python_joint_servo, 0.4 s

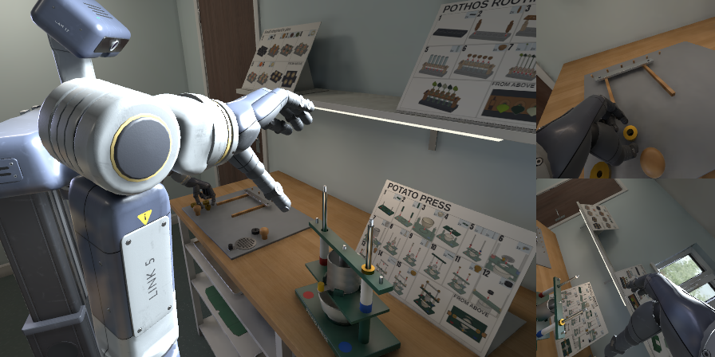R joints 81 70 -5 102 117 -102 -34, 321 -359 539, 67 23 -71, 36 73 58, 96, tips 15 -12 123, 21 106 124, 4 106 125, -13 107 122, -28 104 102. L joints 92 48 -27 37 64 -84 -57, 280 646 35, 11 -40 -91, -96 -27 0, 23, tips 15 -20 124, 15 -73 125, 6 -44 74, -10 -40 66, -21 -39 60. Torso joints 710. Base. Camera 192 -739 675, 25 90 -37, 96 -28 -6
right.servo_j([1.412, 1.218, -0.088, 1.782, 2.047, -1.784, -0.600])
right.gripper.move(0.096)
right.move_thumb(0.015, -0.012, 0.123)
right.move_index(0.021, 0.106, 0.124)
right.move_middle(0.004, 0.106, 0.125)
right.move_ring(-0.013, 0.107, 0.122)
right.move_little(-0.028, 0.104, 0.102)
left.servo_j([1.608, 0.842, -0.478, 0.654, 1.115, -1.464, -0.997])
left.gripper.move(0.023)
left.move_thumb(0.015, -0.020, 0.124)
left.move_index(0.015, -0.073, 0.125)
left.move_middle(0.006, -0.044, 0.074)
left.move_ring(-0.010, -0.040, 0.066)
left.move_little(-0.021, -0.039, 0.060)
torso.move(0.710)
base.move(0.000, 0.000, 0.000)

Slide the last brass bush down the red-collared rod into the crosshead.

left.servo_j([1.608, 0.826, -0.478, 0.662, 1.109, -1.450, -1.005])
left.gripper.move(0.022)
left.move_thumb(0.015, -0.023, 0.124)
left.move_index(0.015, -0.071, 0.125)
left.move_ring(-0.010, -0.040, 0.065)
left.move_little(-0.021, -0.039, 0.059)
